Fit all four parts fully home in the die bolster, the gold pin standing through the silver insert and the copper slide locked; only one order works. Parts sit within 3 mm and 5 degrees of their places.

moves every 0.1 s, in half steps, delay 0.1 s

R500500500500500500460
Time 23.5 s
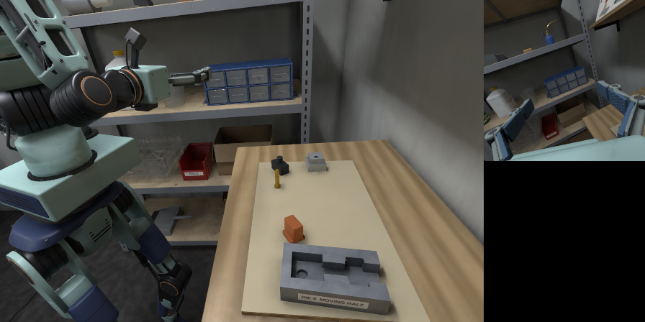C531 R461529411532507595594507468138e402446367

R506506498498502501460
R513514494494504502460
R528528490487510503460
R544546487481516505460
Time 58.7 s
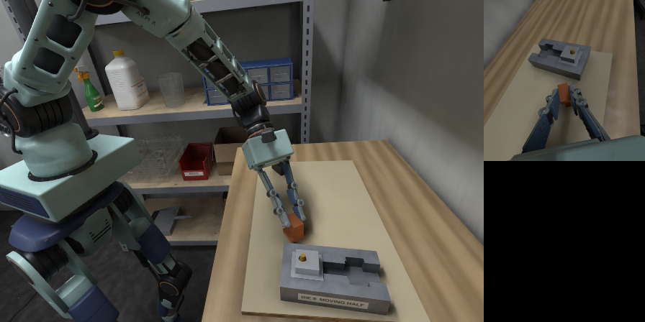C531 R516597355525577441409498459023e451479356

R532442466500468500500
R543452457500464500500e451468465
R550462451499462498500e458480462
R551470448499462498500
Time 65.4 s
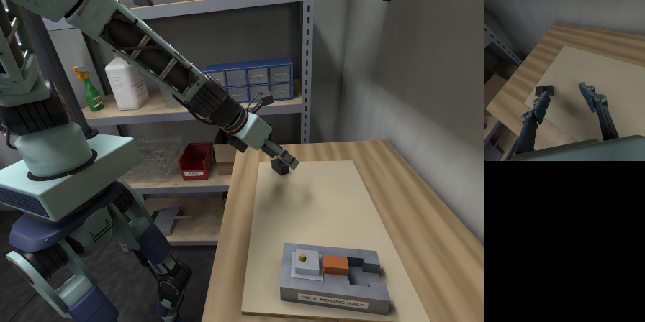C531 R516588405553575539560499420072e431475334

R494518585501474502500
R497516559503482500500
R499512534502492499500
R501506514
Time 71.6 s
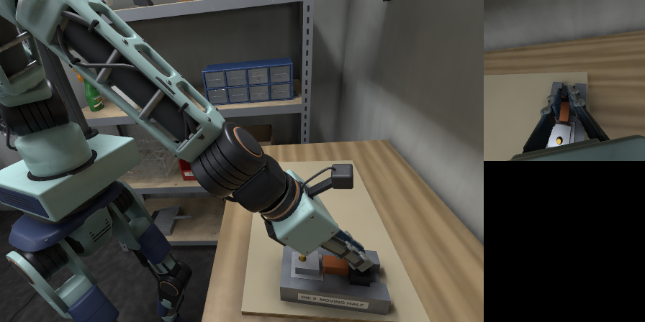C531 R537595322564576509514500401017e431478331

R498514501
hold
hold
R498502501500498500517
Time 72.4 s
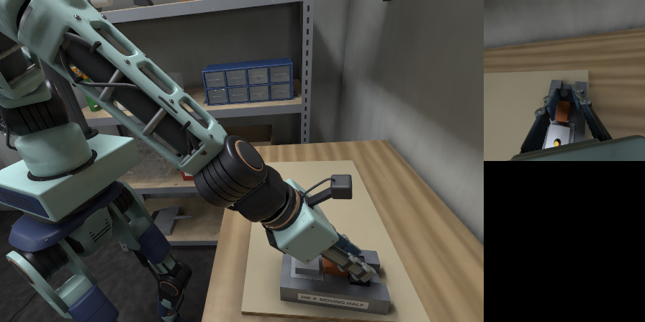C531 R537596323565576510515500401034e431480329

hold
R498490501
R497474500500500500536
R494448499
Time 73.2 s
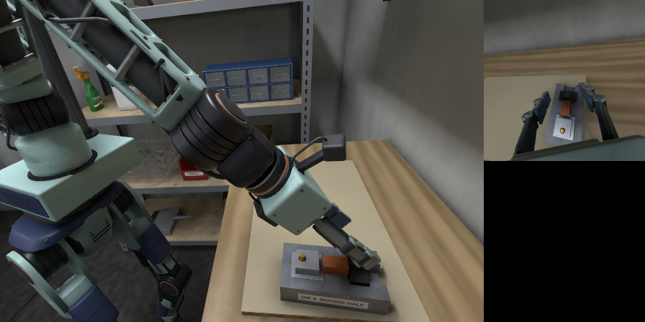C531 R532579322565576510515500401070e425466340

R480468498
R492488499
hold
hold
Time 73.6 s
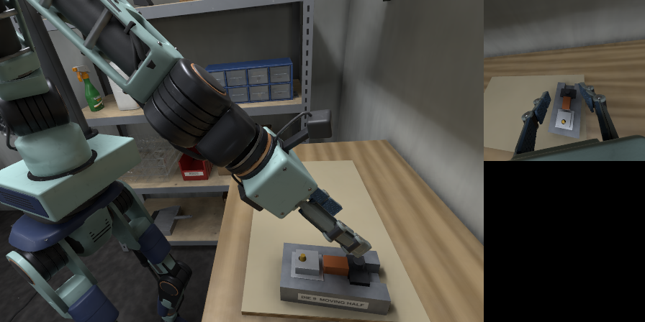C531 R529574321565576510515500401070e423463342

hold
hold
hold
hold
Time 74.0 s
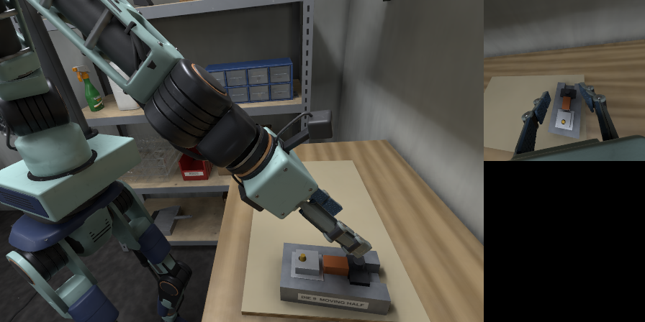C531 R529574321564576510515500401070e423463342

hold
hold
hold
hold
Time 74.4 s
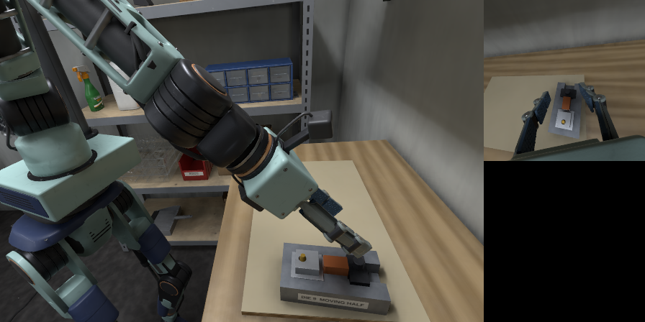C531 R529574321564576510515500401070e423463342

done
